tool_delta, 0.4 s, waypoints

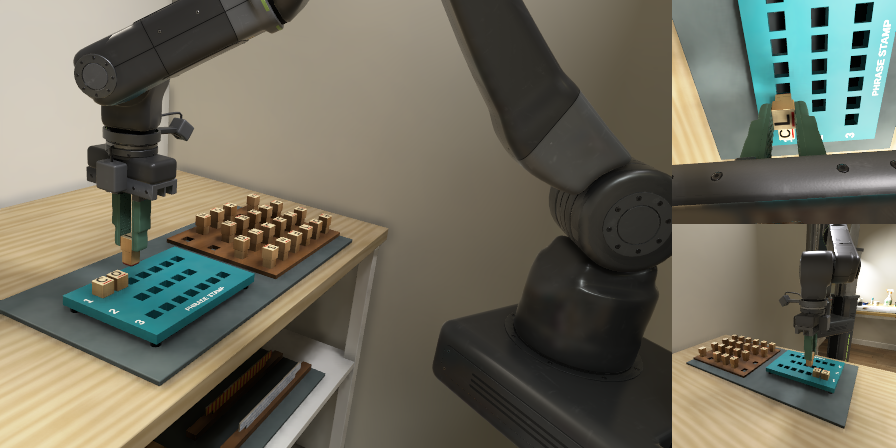R -241 307 689, 0 100 -1, 91 0 -42, 19. Base. Camera 403, 5 34 94, 99 -13 0

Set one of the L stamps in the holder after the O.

R500499519500500500481 B500500500
